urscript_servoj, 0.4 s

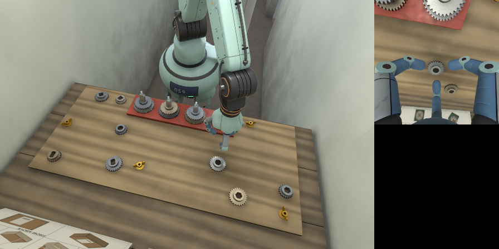R joints -29 17 110 -7 45 -36, 377 216 102, 0 0 -100, 35 94 0, 46, tips 0 -31 133, 27 15 132, -27 16 132. Torso joints 209. Base. Camera 805 176 730, -58 -11 -81, -24 97 3
servoj([-0.5055, 0.2942, 1.9132, -0.1173, 0.7823, -0.6333])
rq_move(172)
set_thumb([0.000, -0.031, 0.133])
set_index([0.027, 0.015, 0.132])
set_middle([-0.027, 0.016, 0.132])
set_torso([0.209])
set_base([0.000, 0.000, 0.0000])

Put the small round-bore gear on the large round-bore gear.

servoj([-0.4521, 0.4749, 1.7621, -0.1163, 0.7392, -0.6838])
set_index([0.027, 0.016, 0.132])
set_middle([-0.026, 0.016, 0.132])
